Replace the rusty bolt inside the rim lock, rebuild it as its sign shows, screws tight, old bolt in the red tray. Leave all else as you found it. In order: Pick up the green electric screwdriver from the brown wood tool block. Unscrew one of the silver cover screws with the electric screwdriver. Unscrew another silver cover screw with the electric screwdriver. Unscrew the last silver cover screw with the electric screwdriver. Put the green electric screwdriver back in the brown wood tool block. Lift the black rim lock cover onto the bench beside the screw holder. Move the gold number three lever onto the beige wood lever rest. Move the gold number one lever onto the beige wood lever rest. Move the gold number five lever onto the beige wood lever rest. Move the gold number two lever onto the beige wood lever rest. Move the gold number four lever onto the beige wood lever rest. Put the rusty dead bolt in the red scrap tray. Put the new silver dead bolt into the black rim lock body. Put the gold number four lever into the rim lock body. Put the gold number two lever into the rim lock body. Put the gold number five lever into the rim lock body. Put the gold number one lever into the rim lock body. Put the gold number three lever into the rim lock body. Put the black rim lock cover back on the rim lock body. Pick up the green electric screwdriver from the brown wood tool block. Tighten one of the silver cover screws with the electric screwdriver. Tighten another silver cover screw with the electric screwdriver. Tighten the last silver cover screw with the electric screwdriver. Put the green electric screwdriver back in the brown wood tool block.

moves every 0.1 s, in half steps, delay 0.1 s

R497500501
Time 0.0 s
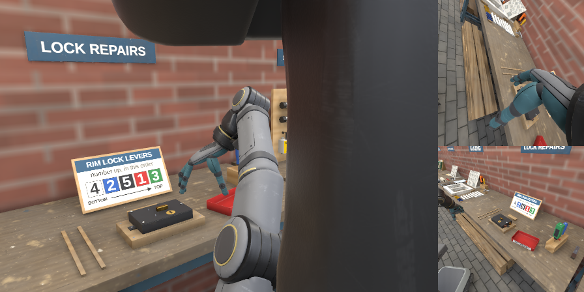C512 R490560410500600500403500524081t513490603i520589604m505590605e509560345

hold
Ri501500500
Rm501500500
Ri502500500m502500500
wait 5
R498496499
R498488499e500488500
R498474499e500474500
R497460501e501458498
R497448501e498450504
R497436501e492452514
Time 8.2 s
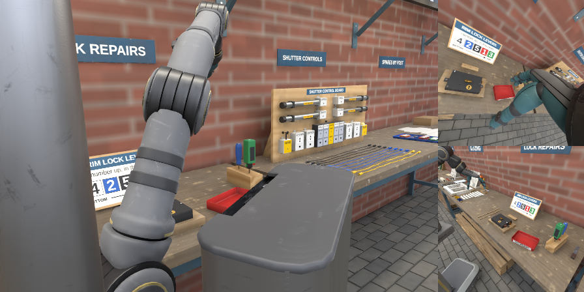C512 R489512451492600500493500600081t513490603i520589604m505590605e485507361

R495546527501536503500
R495554531503544504500t500501500m500499500
R495560534503548504500
R494562536503548504500i500499500
R495562534503548504500
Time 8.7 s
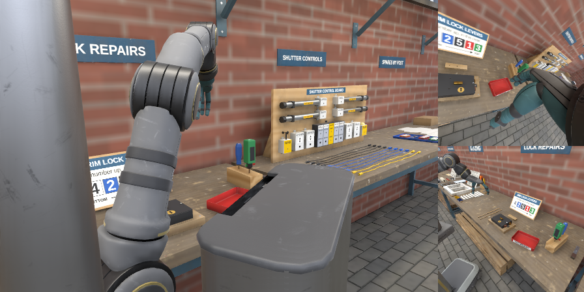C512 R488522457490599503520499598081t513491603i520589604m505589605e481505357

R493562535503548504500
R493562535503548504500
R493562535503548504500m500499500
R494562536503550504500
R494562536503550504500
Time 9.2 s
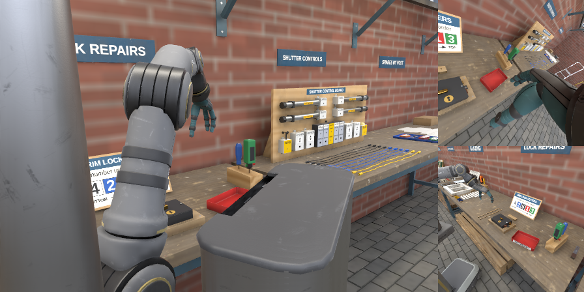C512 R487535464488599508552499586081t513491603i520588604m505588605e478505359

R493562535503548504500
R494560533501546503500
R494552528501540503500
R497540523501532503500
R497524514502520501500
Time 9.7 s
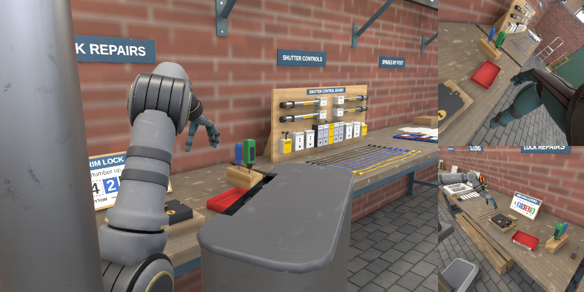C512 R486548471489599513577500564081t513491603i520588604m505588605e477509367

hold
hold
hold
hold
R486488497508502506500
R472474494517504514500
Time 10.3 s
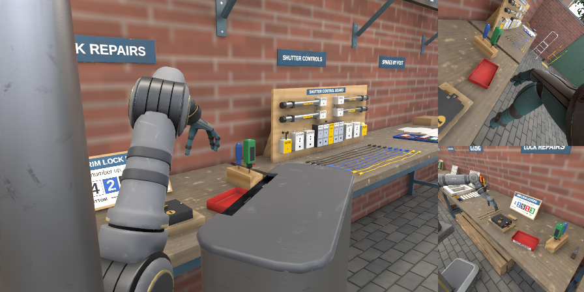C512 R486550472490599514581500559081t513491603i520588604m505588605e476510370

R456458490528506520500
R448450488533506522500
R449454489532504522500
R459464492525504518500
R475478496515502510500
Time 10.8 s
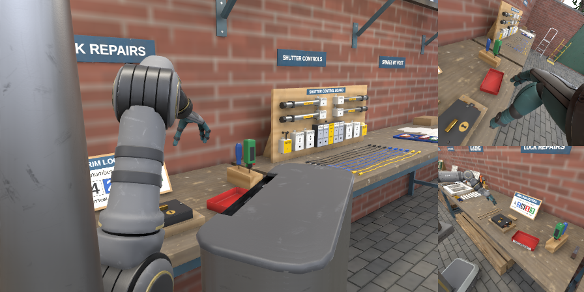C512 R477542471478592533583500556081t513491603i520588604m505588605e474506361

R487488500
hold
hold
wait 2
B500498500
B498493500
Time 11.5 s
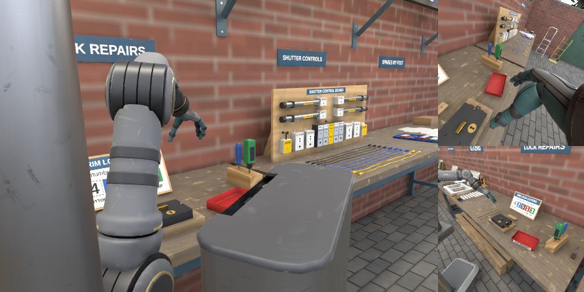C512 R475539471475589537583500556081t513491603i520588604m505588605e472504359

B497484500
B495475500
B494466500
B492458500
B491451499
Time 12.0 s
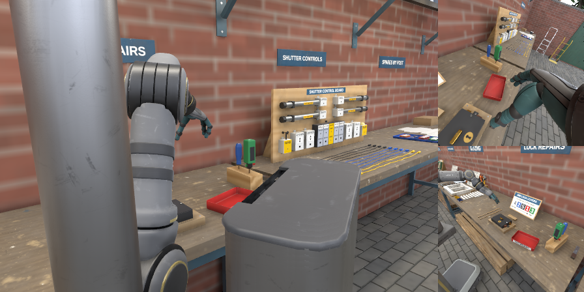C512 R480539478475589537583500556081t513491603i520588604m505588605e478504366

B489444499
B488439499
B487434500
B487430500
B486426500
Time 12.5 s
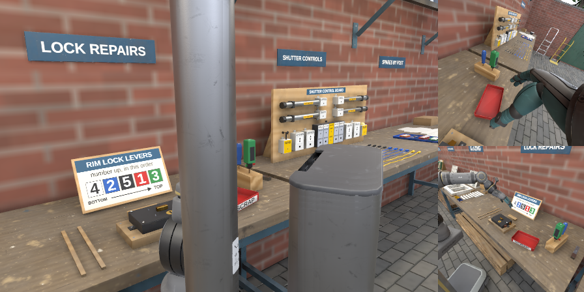C512 R499539500475589537583500555081t513491603i520588604m505588605e497504388

B486425499
B485425499
B485425499
B486426500
B487429500
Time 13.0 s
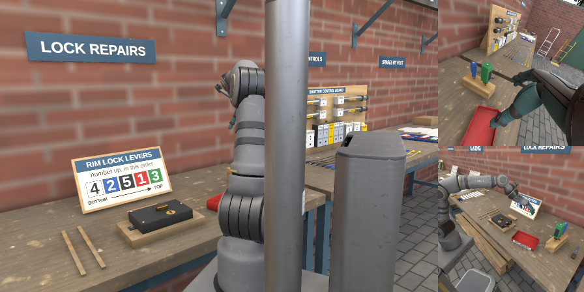C512 R524539529475589537583500555081t513491603i520588604m505588605e521504417

B487433500
B488438499
B489443500
B491450500
B492457500
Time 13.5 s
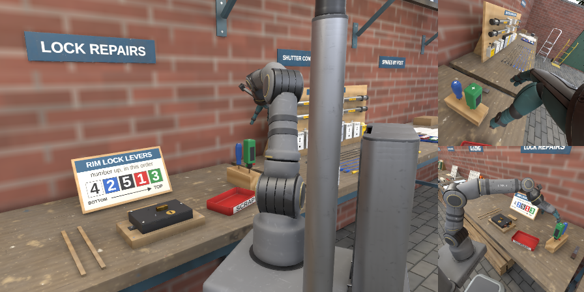C512 R546540555475589537583500555081t513491603i520588604m505588605e542504443

B493465499
B494473500
B496482500
B499491500
hold
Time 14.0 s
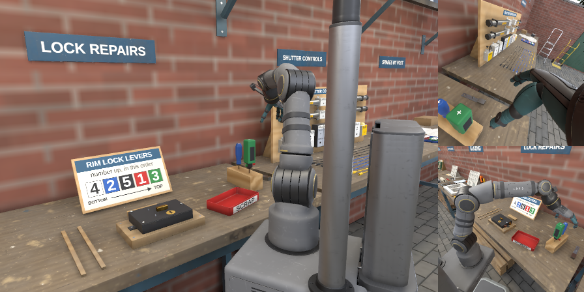C512 R557540569475589537583500555081t513491603i520588604m505588605e553504456

hold
hold
hold
hold
hold
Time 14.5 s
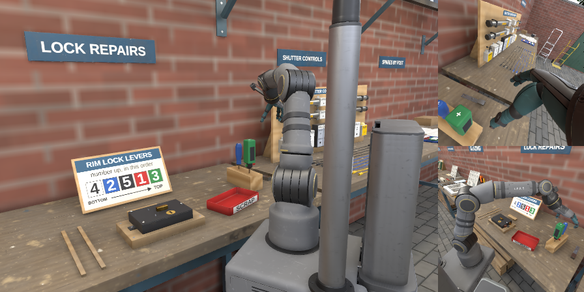C512 R557539569475589537583500555081t513491603i520588604m505588605e553504457

R486514497507502504500t500502501i500498501m500498500
R472528492516502509500t500504501i500496501m500497500
R457548486524504515500t500507501i500496501m500499500
R448558483529504518500t500512502i500494501m500497500
R441570487530504521500t500503500i500497500m500495500
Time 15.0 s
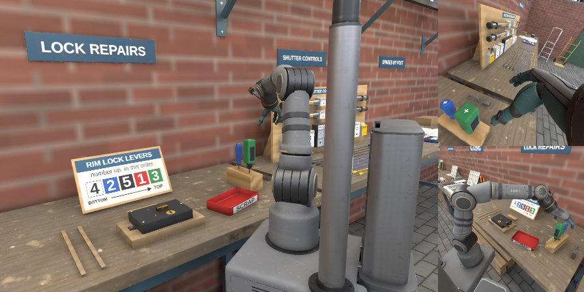C512 R552544568471584546584499554076t513496605i520584605m505586605e552503453

R440574493528504520500t500509501i500495501m500494500
R448568504521502516500t500497499i500500499m500498500
R461554513t500505500i500497500m500496500
R476532515t500495499i500501499m501500500
R490514510m500501500
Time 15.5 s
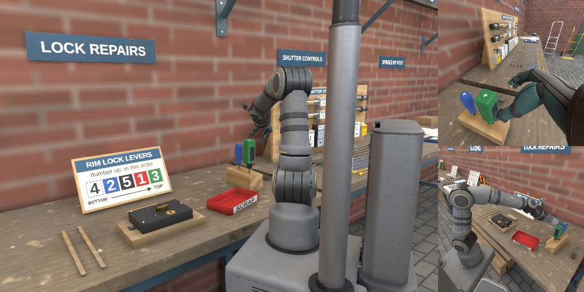C512 R542557568464572559585500552064t513502605i520579606m505580605e549502450

hold
Rt500498500
hold
R499500502
R495508509t500501500i500498500m500499500
R489524524t500506501i500496501m500497500
R484540539502502501500t500501500i500497500m500498500
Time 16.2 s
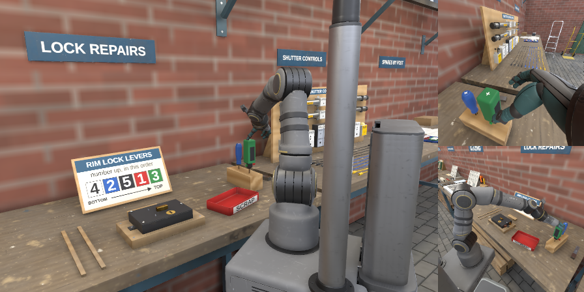C512 R541559569464572559585500552069t513498605i520579605m505581605e549503452

R477552547t500503500i500495500m500495500
R475552546m500495500
R476550541501500498500t500503500i500495500m500495500
R478538532t500503500m500495500
hold
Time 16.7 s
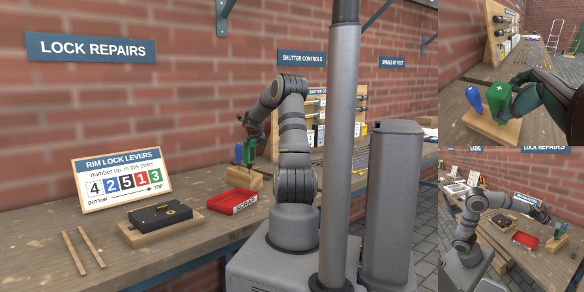C512 R536569578464572560586500551058t513503605i520572605m505574605e550507463

Rt500503500
Rt500503500
Ri500495500m500495500
Rt500503500
Rt500503500i500495500m500495500
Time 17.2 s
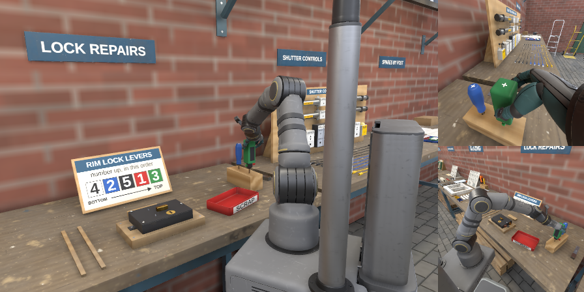C512 R535571579464572560586499552050t513506605i520569605m505569605e550509467

Ri500495500m500495500
Rt500503500i500495500m500495500
Rt500503500i500495500m500495500
Rt500504500i500495500m500495500
Rt500501500i500499500m500499500
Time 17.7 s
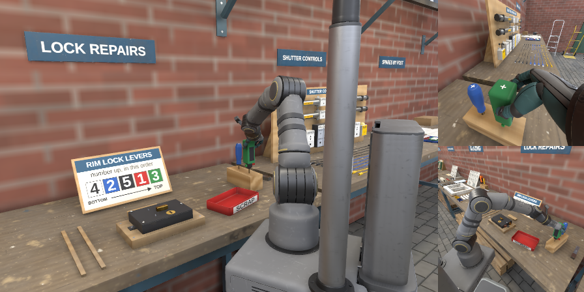C512 R535570579464572560586499552040t513510605i520562605m505562605e550509467

Rt500505499i500499499m500498499
Rt500509499i500497499m500497499
hold
Rt501509499i500495500m500495499
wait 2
Ri499495499
hold
R500500500500498500500
R502500501500490500500
R502500501500480500500e518498496
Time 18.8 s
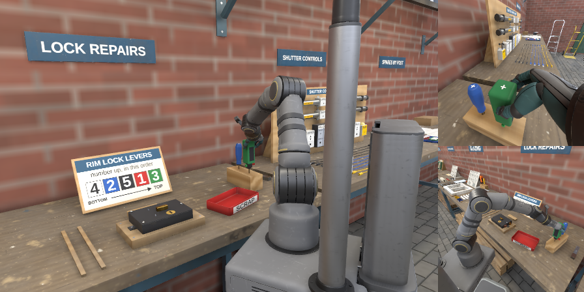C512 R535571580464572560585499552038t513511604i520561605m505561605e550509467

R503500504499470502500
R503500504499462502500
R503502504500458500500
R503502504500456500500
R503502504500456500500
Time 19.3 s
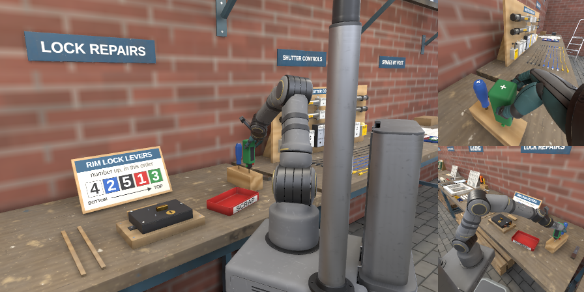C512 R536571580451572550571500570038t513510604i520561605m505561605e554508466

R502502505500458500500
R502500505500464500500
R502498505500472500500
R501498503499482502500
hold
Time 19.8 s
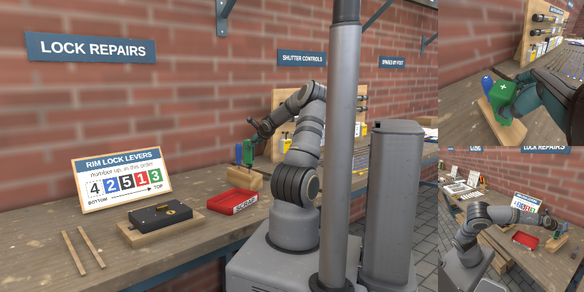C512 R536571580441572535551499586038t513510604i520561605m505561605e570514468

hold
hold
R498500499500500500500
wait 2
Rt500505500i500498500m500498500
Rt500499500i500499500m500499500
Ri500501500m500501500
Rt500499500i500502500m500502500
Rt500498500i500503500m500503500
Rt500497500i500503500m500503500
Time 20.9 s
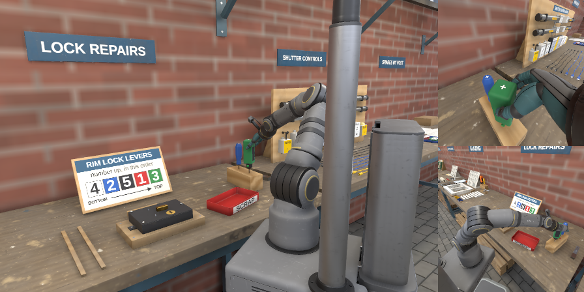C512 R536571580439572534548500587042t513509604i520563606m505563606e574516468

Rt500493500i500511500m500510500
Rt500492500i500512500m500512500
Rt500496500
hold
R503512499t500497500i500505500m500505500
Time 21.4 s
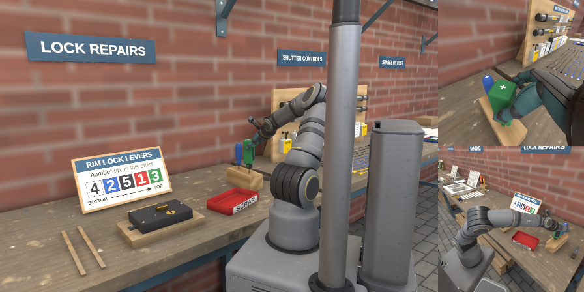C512 R536571580439572534548500587062t513501605i520575606m505576606e574516468

R509534496t500492500i500508500m500509500
R513544493i500507500
R508536493i500505500
hold
hold
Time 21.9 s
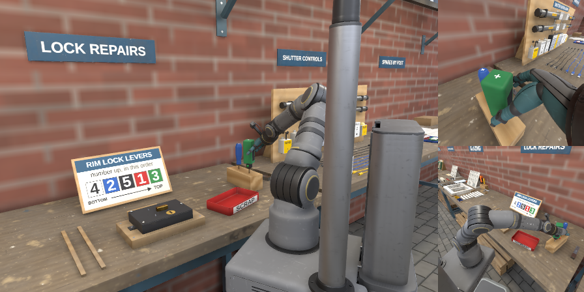C512 R538577579439572534548500587079t513493604i520585606m506585606e573516469

hold
hold
R503506499496504507500m500501500
R505514498491510518500t500499500i500501500
R509524496486516526500
R510530494480520533500t500499500m500502500
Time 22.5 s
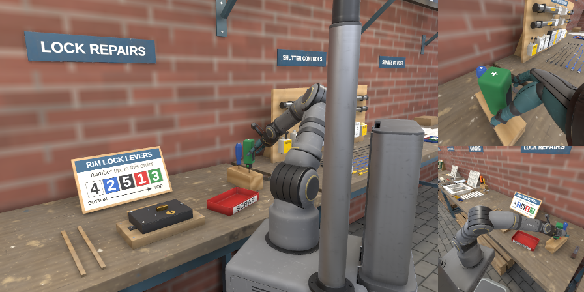C512 R538578579436569534551505586080t513493604i520585606m506585606e574516469

R513534493479522534500
R512536495478522536500
R503538499481520535500
R491540504484518530500t500501500i500500499m500499499
R475538512489512521500t500505501
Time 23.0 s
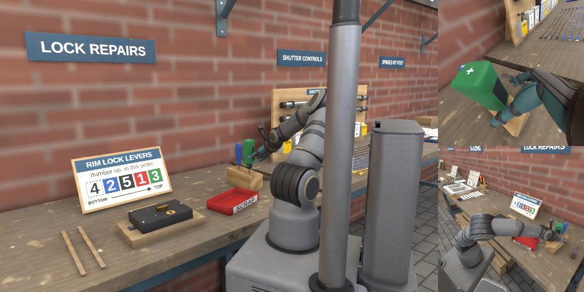C512 R540585578426557535559530575081t513492604i520585606m506587606e579520471

R465534518t500509502i500498500m500497500
R469522515t500499500i500504499m500499500
hold
hold
Rt500501500i500500499m500497500
